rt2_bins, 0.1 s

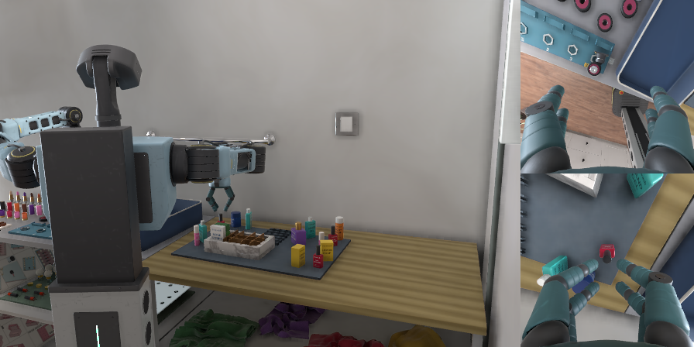R 589 -234 103, 0 0 -100, 5 100 0, 24, tips 19 -20 131, 19 20 131, -19 20 131, -19 -20 131. L 509 286 254, 0 0 -100, 0 -100 0, 112, tips 19 66 131, 19 -66 131, -19 -66 131, -19 66 131. Base. Camera -1180 -402 599, 98 1 -20, 0 -100 -2

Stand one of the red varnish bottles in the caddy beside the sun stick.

0 128 128 123 128 128 128 201 128 128 128 128 128 128 128 128 128 128 128 128 128 128 128 128 128 128 0 128 128 128 128 128 128 128 128 128 128 128 128 128 128 128
